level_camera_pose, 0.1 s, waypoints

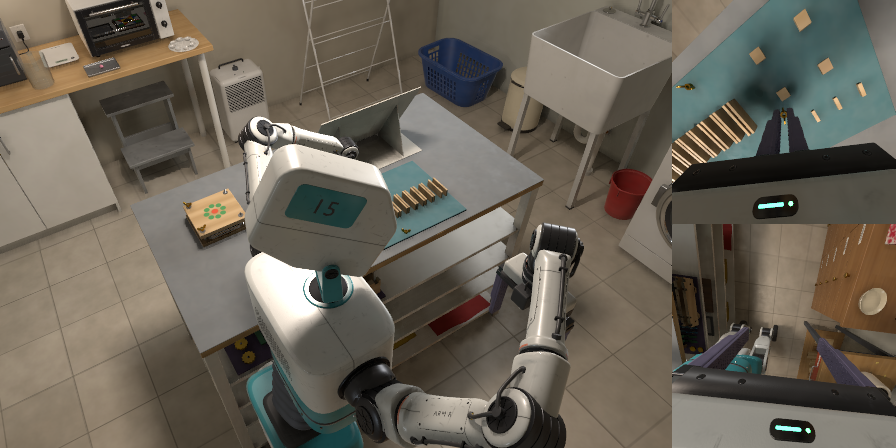R 331 893 562, 0 100 0, 50 0 -86, 128. L -2 1211 1243, 1 100 1, -100 1 -8, 12. Base. Camera 2132, -3 72 70, 100 4 0
R583723390500600500550500414128 L499803561501600501400501492012 B500500500

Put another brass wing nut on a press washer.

R583723391 L487795566500600500411500454000
